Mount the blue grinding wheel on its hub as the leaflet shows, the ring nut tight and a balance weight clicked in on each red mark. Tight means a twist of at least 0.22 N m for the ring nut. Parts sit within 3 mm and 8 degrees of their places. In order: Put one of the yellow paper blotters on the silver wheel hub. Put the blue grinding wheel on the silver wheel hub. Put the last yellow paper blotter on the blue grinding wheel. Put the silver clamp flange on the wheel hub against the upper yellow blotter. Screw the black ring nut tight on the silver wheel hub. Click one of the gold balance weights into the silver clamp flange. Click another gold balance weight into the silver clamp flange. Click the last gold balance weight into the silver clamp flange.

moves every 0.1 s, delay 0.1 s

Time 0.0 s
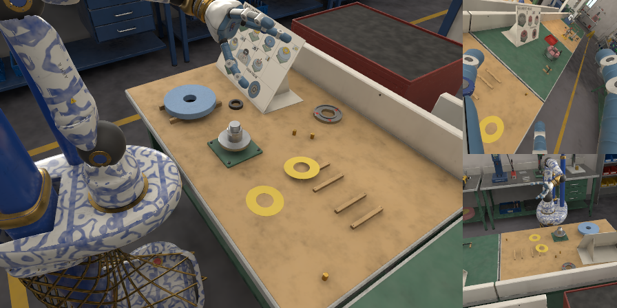C544 R516580408574529439438493422142t500418647i571541647m429541647e407549396

hold
R500497500
R500490500e500491500
R500482500e500482500
R500477500e500479500
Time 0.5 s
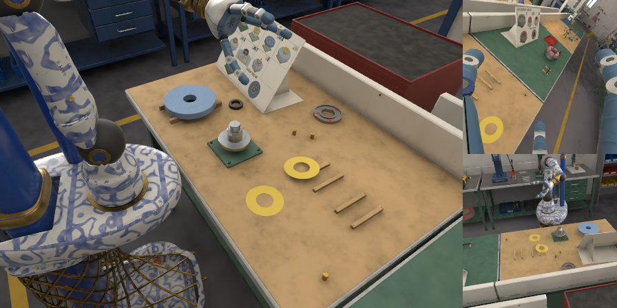C544 R516577408574529439438493422142t500418647i571541647m429541647e407548396

R500476500e499480500
R500478500e500480500
R500483500e501480500
R500490499e501482500
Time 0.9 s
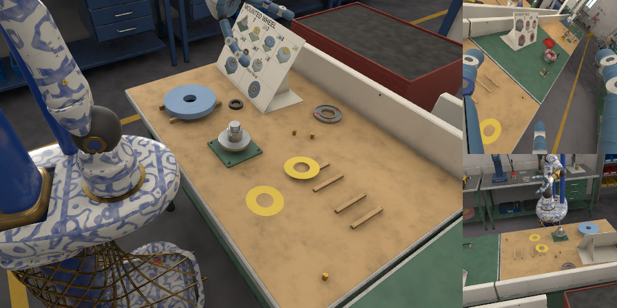C544 R516567408574529439438493422142t500418647i571541647m429541647e407539396

hold
R500499500
hold
hold
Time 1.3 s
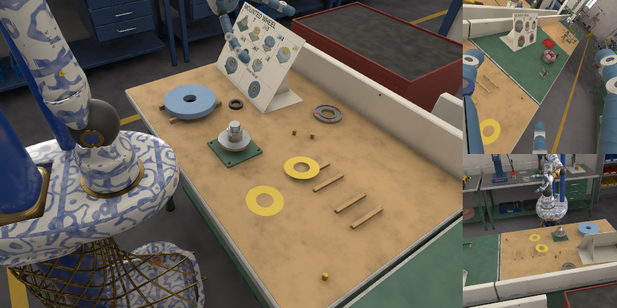C544 R516565408574529439438493422142t500418647i571541647m429541647e407534396

hold
R501500500
R502503501501500499500
R504507503503499498500
R507512506506499497500
R510517508508499495500
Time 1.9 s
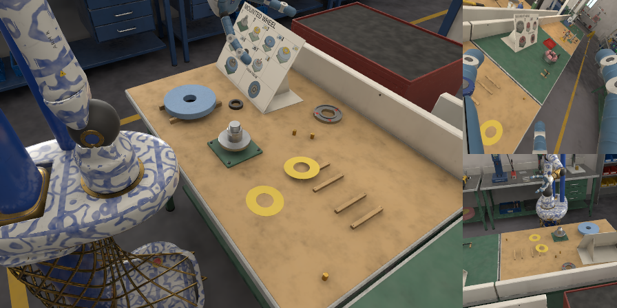C544 R517567408575529440438496421142t500418647i571541647m429541647e408534396

R512523511510498494500
R513529514513497494500e516499500
R513535516516497494500e519499500
R512540519518497495500e520499504
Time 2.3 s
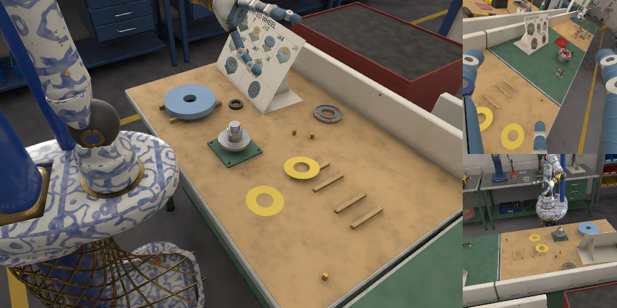C544 R522577413579531446441514421142t500418647i571541647m429541647e414534397

R509546521520497496500
R506552523523498496500
R502557524525499498500
R497562524526499501500
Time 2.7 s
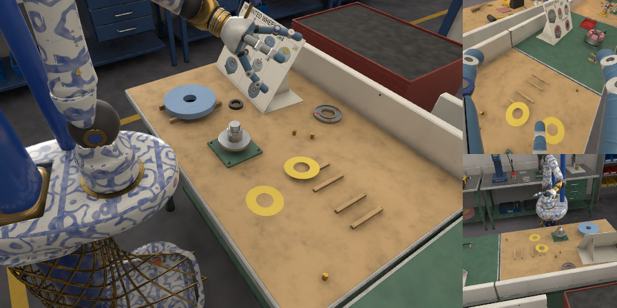C544 R527598423583538460445542428142t500418647i571541647m429541647e424533399

R491566523527499504500
R485571522527500507500e523505515
R482577522525498512500e525507519
R484576520519490518500e528508516
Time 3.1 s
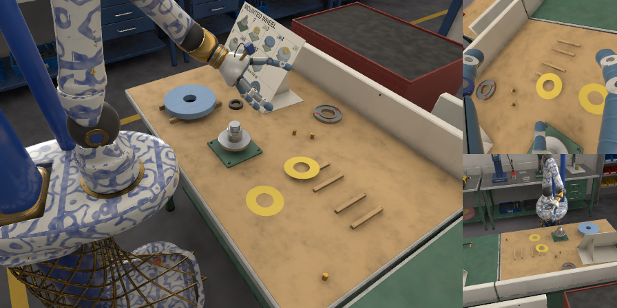C544 R523628434581554478444565449142t500418647i571541647m429541647e436535405

R493561511506479520500e525507506
R504539500493469517500e519505496
R511522489485462513500e514502489
R512512478481459509500m495504498
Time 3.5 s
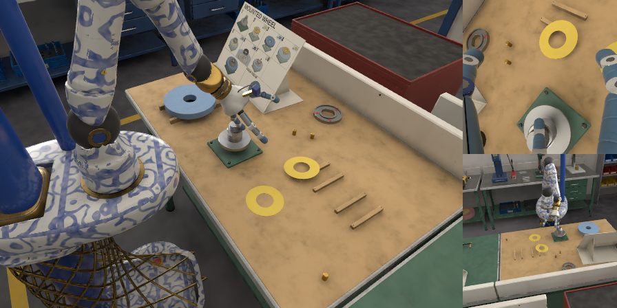C544 R520655440566575505443555439142t500418647i571541647m434538649e447539409

R511508468479460507500m498501499
R508507460478462506500
R503507456479465506500
R499507453480469507500
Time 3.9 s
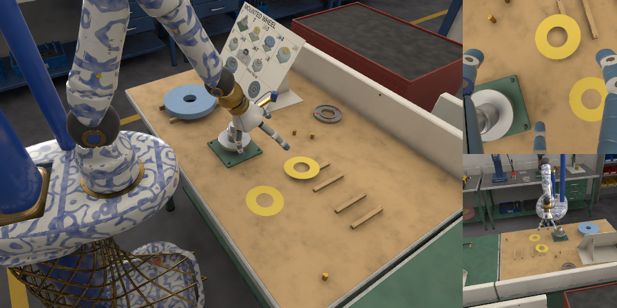C544 R524661427549586514487523404142t500418647i571541647m429541647e451539403

R495506453482474508500
R493505457485478508500
R493503462487482507500
R494502469490487505500
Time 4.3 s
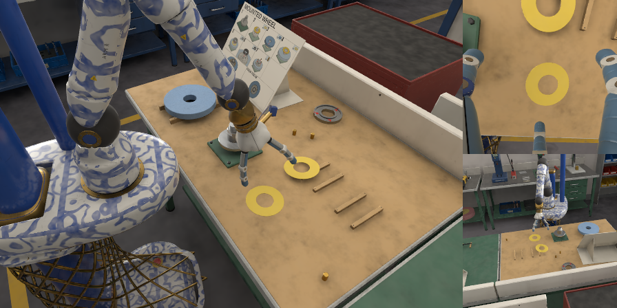C544 R521664407533594507528498404142t500418647i571541647m429541646e453539397

R496501478493491504500
R498500488496496503500
R500500496498499501500
hold
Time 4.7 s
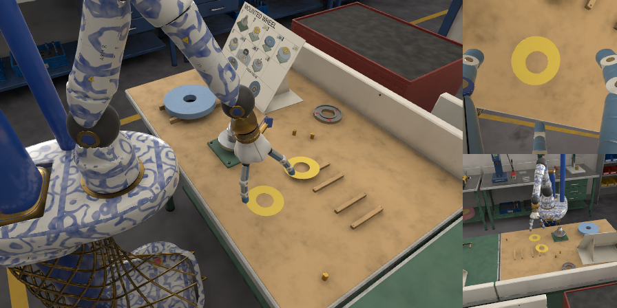C544 R518665397526597501543490410142t500418647i571541647m429541646e453539396

R500500500
hold
R500501500500500501500t500503500i498499500m503499500e502501497
R503509500499500506500t500509500i493496500m508496500e514507498
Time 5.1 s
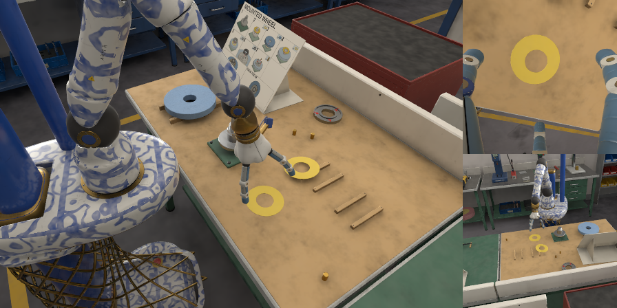C544 R518665397526597501543489410142t500418647i571541647m429541646e453539396

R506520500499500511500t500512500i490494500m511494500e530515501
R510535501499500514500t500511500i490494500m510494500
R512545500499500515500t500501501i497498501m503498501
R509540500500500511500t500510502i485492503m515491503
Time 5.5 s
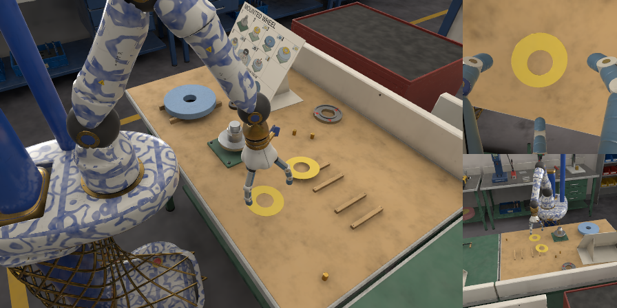C544 R521674397511599500544495410124t500430647i561535647m440535647e466546396

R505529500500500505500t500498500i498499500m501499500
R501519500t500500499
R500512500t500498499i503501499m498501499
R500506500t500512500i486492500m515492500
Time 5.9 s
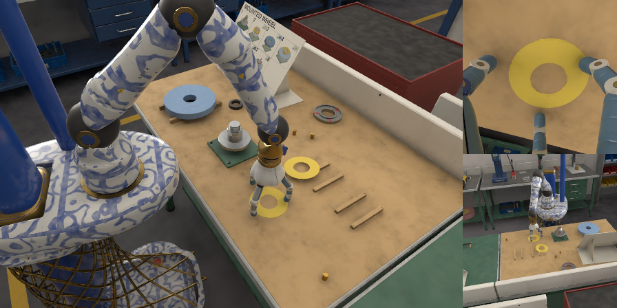C544 R523688397500600499545499411114t500432648i555532648m445532648e480557397

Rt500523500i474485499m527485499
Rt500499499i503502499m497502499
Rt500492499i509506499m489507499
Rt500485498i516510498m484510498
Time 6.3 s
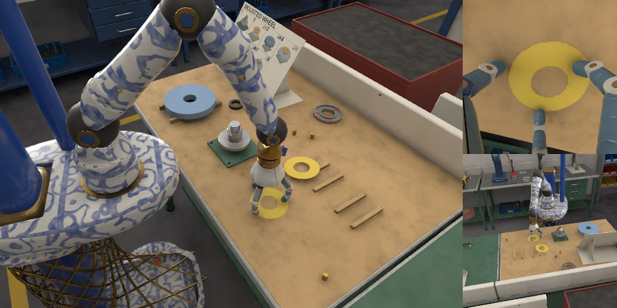C544 R523689397502600499545498411091t500445648i546526647m454526648e480557397

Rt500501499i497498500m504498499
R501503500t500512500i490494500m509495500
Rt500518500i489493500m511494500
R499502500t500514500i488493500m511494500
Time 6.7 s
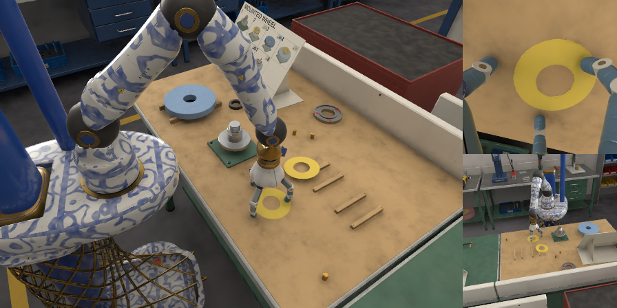C544 R523689397502600499545498411108t500438646i553531646m446531646e480557397

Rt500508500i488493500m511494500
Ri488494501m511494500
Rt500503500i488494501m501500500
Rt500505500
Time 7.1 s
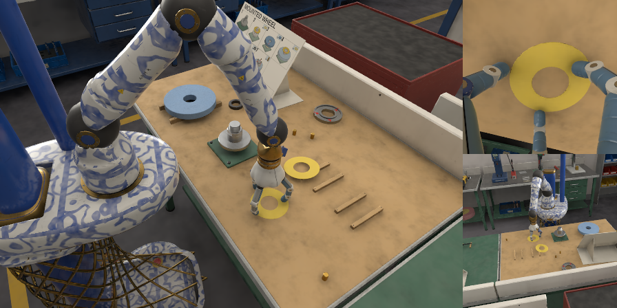C544 R523689396502600499545499410088t500449646i545525646m454526646e480557397

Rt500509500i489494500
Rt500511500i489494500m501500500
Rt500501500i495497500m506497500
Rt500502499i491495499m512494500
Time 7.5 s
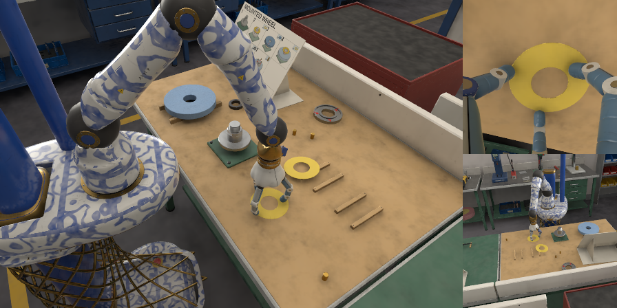C544 R524689397502600499545498410080t500458646i542524646m453527646e480557397

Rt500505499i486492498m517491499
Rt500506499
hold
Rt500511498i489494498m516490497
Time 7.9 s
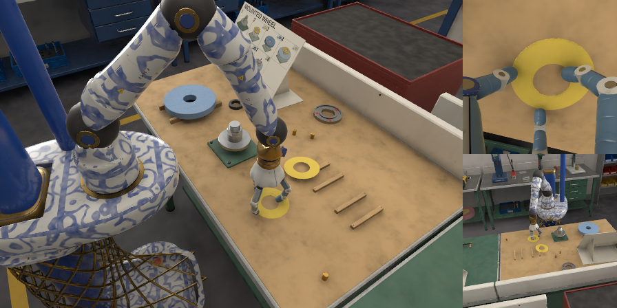C544 R523689396501600499545498411063t500462646i531518645m461523646e480557397

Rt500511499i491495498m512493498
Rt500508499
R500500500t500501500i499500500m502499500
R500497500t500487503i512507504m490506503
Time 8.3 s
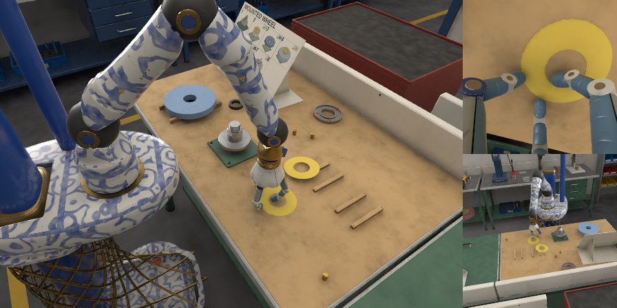C544 R523690397500600499545499411036t500472644i521512643m476514644e480557397

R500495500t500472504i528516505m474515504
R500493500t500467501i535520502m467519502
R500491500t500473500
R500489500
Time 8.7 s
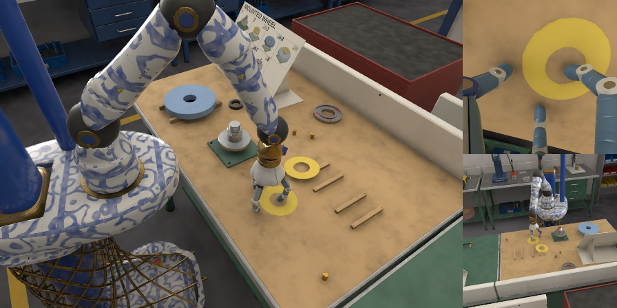C544 R523688397501600499545499411086t500447648i543525648m456526648e479556397

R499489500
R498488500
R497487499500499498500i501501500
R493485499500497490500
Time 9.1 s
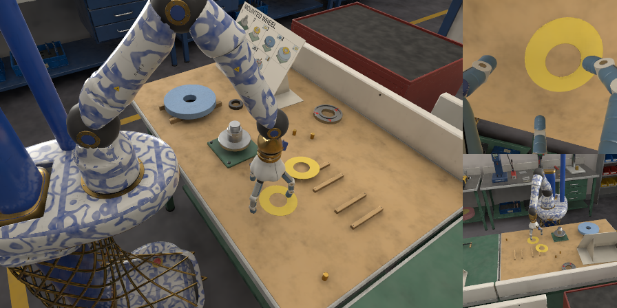C544 R523683397501600499545499411117t500433647i557533646m443533647e476553397

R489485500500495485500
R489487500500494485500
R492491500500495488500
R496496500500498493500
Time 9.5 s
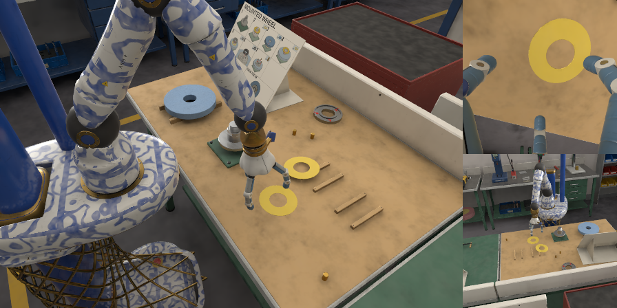C544 R519676397520598500550490414118t500433647i558534646m442533647e465545396

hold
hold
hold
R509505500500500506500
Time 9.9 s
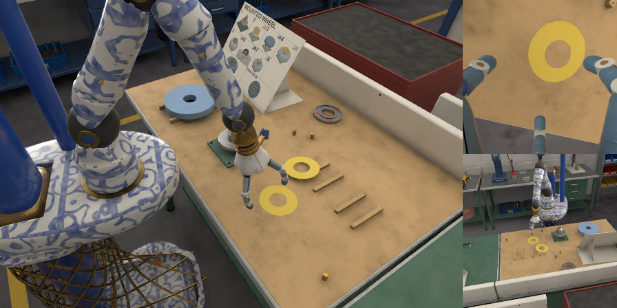C544 R519675397526597500550487415118t500433647i558534646m442533647e462544396

R520511500500500512500
R530519500499500516500
R533523501499500517500
R525521501499500511500
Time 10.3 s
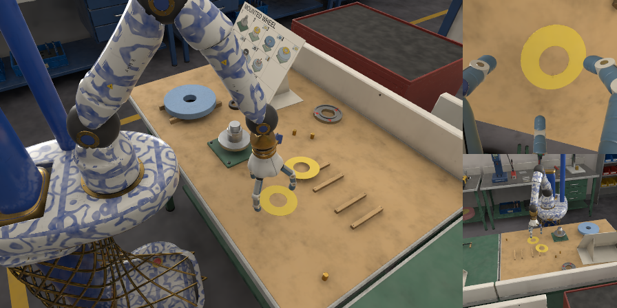C544 R526680397510600500552495415118t500433647i558534646m442533647e473551396

R513516500
R504513500500500500500
R501511500
R501506500
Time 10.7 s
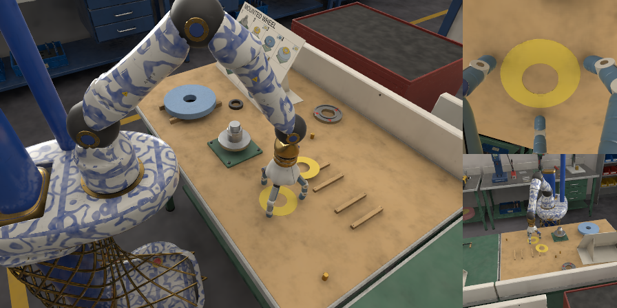C544 R533688397499600499552500415118t500433647i558534646m442533647e484561397

R499503500
hold
Rt500500499i501500501
Rt500503499i497498501m503498500
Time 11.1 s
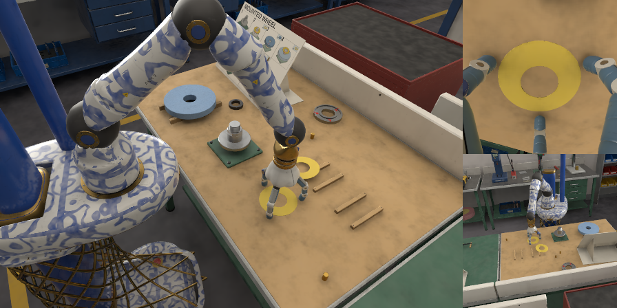C544 R533689397500600500552499415117t500433647i558533646m442534646e484561397

R499503500t500509500i492495501m507495500
R500504500t500512500i489494500m511494500
Ri489493500m511494500
R499504500t500509500i489493500m512494500
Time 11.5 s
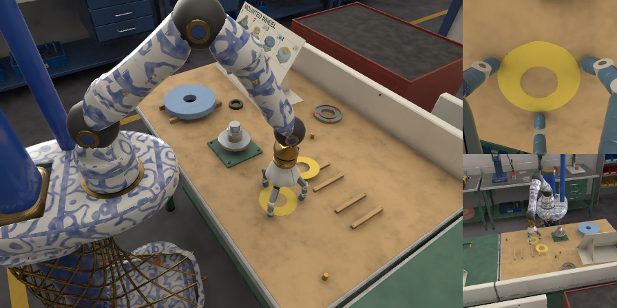C544 R533689397501600499552499415106t500439646i554531646m448530646e484561397

Rt500507501i488493501m511493501
Ri488493501m511493501
Rt500507500i488493501m500499500
Rt500508500i499500501
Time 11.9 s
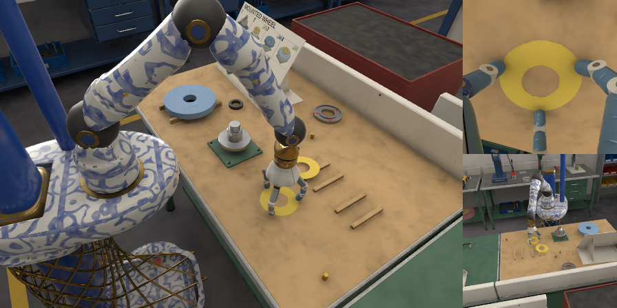C544 R533689397500600499552499415093t500445647i549527646m454526647e484562397

Rt500509500
Rt500499500i498499500m502499500
Rt500503500i492495500m508496500
Rt500507499i486491499m514492499
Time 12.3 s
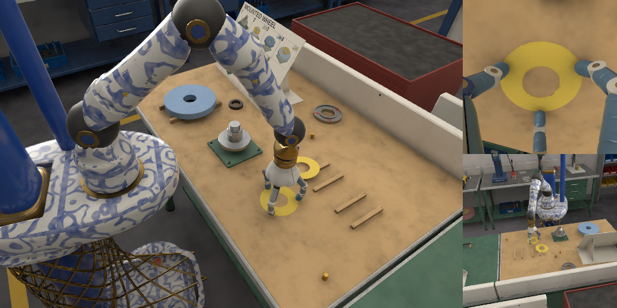C544 R533689397501600500552499415091t500449647i548528646m453527646e484561397

Rt500511499i482490499m518490499
hold
Rm517491498
R498503500
R498501500
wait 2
R499497500
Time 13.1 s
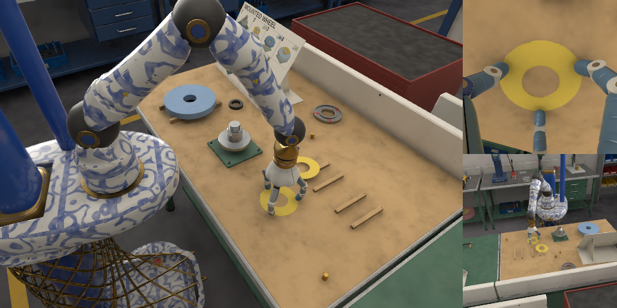C544 R533689397501600499552499415090t500449647i549527646m454526646e484561397

R499493501
R498485503
R495478507500498500500
R488470519500493500500
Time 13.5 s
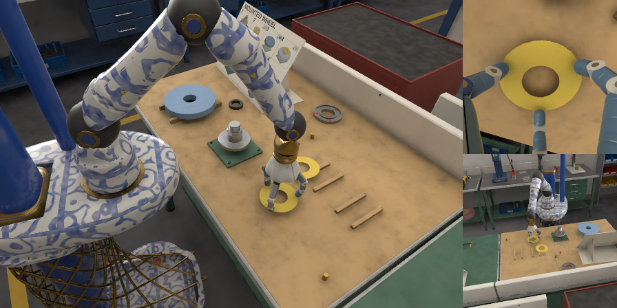C544 R532684398500600499553499415090t500448647i549527647m454526646e482559397

R482463531500487500500
R477459539500479501500
R476459542500471501500
R475464544500465501500e470481502
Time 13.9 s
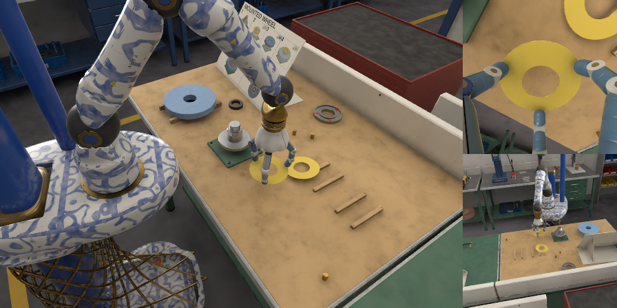C544 R524668412501600499573499431090t500448647i549527647m454526646e470549401

R473470545500461501500
R472479548500460501500
R471487551500461501500
R470496551500470501500
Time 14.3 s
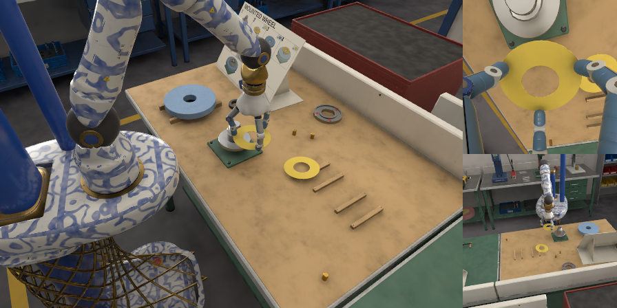C544 R512656433501600499599499483090t500448647i549527647m454526646e458542403

R472504548500480501500
R480511534501490501500
R489513518501496500500
R495509507
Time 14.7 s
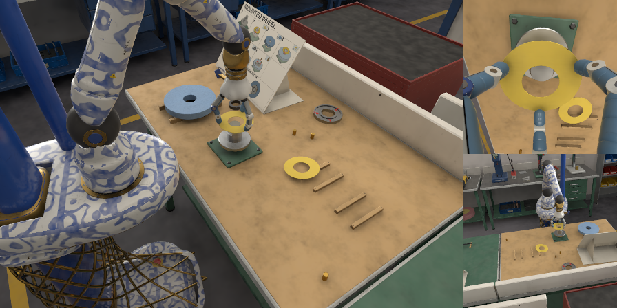C544 R502659451501600499600499510090t500448647i549527647m454526646e456542410

hold
hold
hold
hold
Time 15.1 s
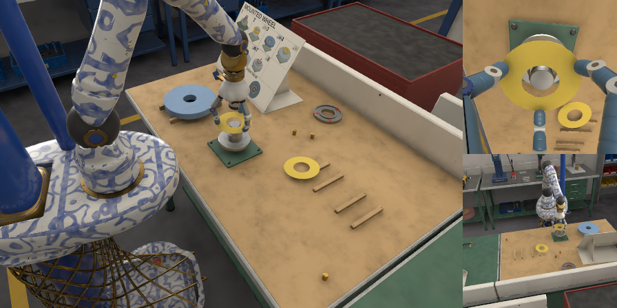C544 R502660452501600499599499510090t500448647i549527647m454526646e457543411

R502507500
R503514500
R502516500
R500515500
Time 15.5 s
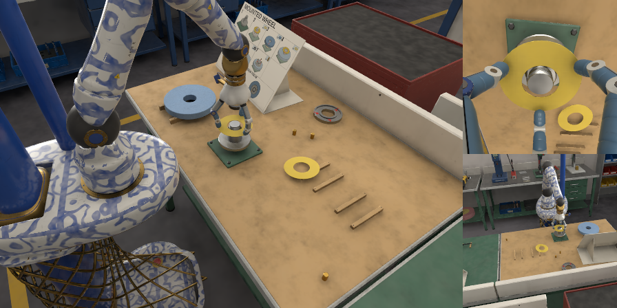C544 R503664452501600499599499510090t500448647i549527647m454526646e459544412

R499515499
R500515500
R500515500
R500515500
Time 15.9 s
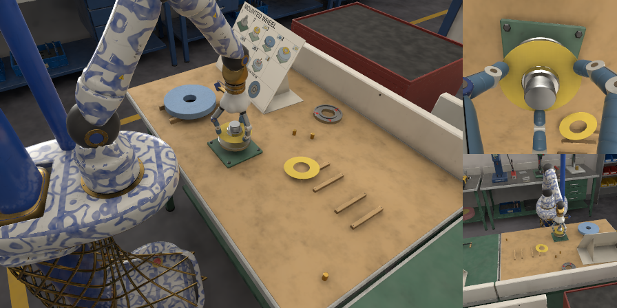C544 R502671452501600499599499510089t500448647i548527647m455525646e463547414

R500514500
R500512499
R500507499
R500502500
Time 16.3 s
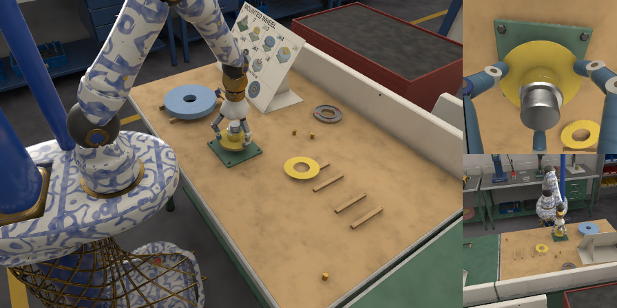C544 R502677452501600499599499510089t500448647i548527646m455525646e467550416

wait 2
Rt500509500i485492499m513493499
R500500500t500499501i495498501m503499501
R500498500t500487501i507505501m491506501
R500493500t500484500i511507500m486509500
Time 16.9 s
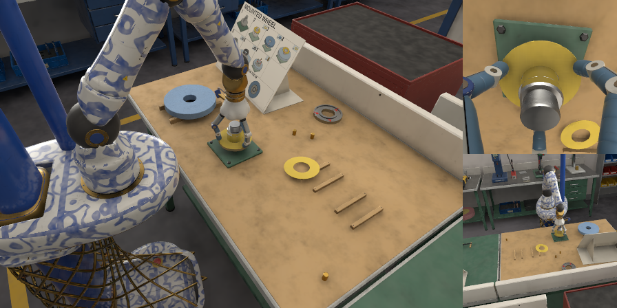C544 R503677452501600500599499510089t500448647i548527647m455525647e467550416

R500480500t500482499i513509499m485509499
R500466500t500493499i507504499m492505499
R500455499
R500450499t500502500
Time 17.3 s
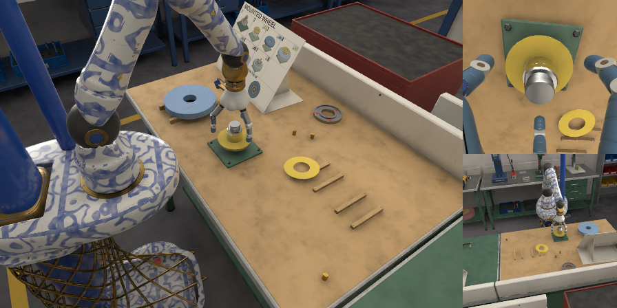C544 R502666452502600500599499510121t500430647i559534647m441534647e462546413

R500458500
R500473500
R500487501
hold
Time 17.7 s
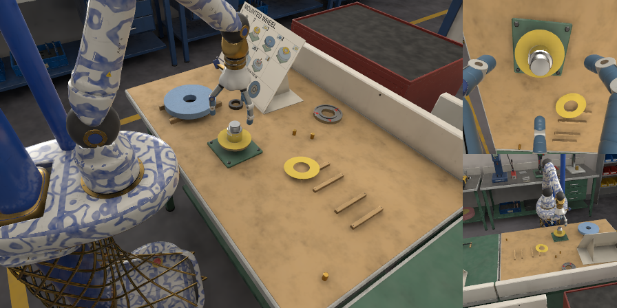C544 R502650452502600500599498510120t500432647i559534647m441534647e452540408

hold
hold
B502497502
B506490508
B513479517
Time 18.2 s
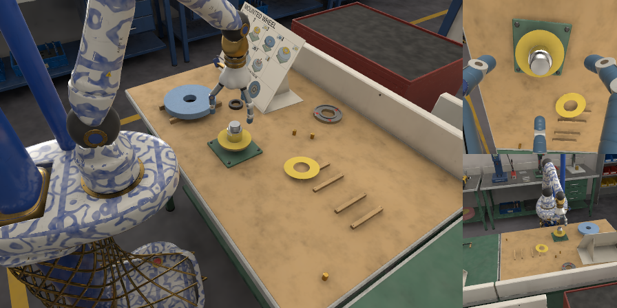C544 R502650452501600499599499511120t500432647i559534647m441534647e452540408

B519469525
R502500498 B525461532
B529455537
B532450540
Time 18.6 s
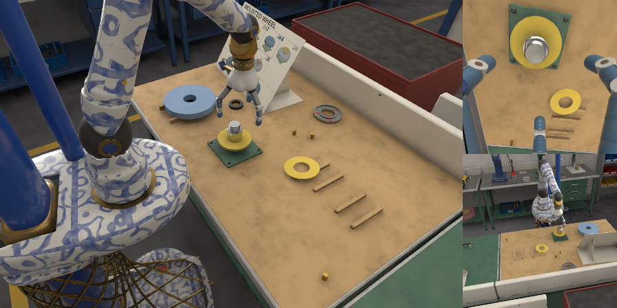C544 R509650448501600499598499518120t500432647i559534647m441534647e462540401

B533448542
B533449542
B530453539
B526458534
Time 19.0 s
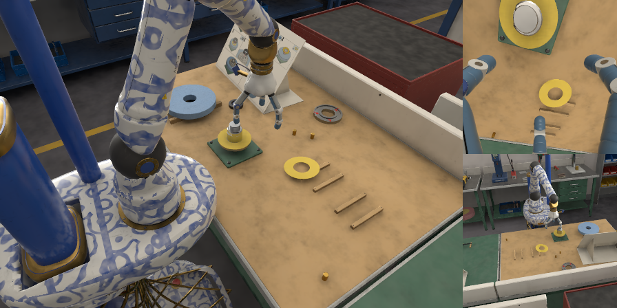C544 R521650443501600500595499530120t500432647i559534647m441534647e480540390

B522465527
B516475519
B509486511
hold
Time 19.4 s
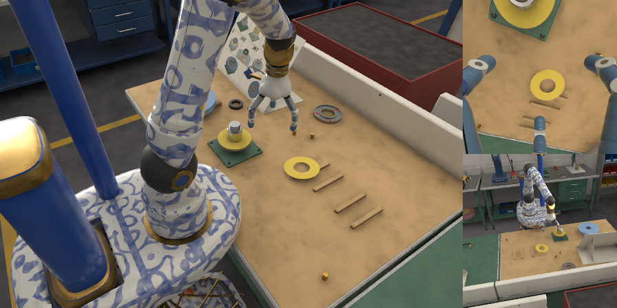C544 R530650440501600500592499538120t500432647i559534647m441534647e494540384

hold
hold
hold
hold
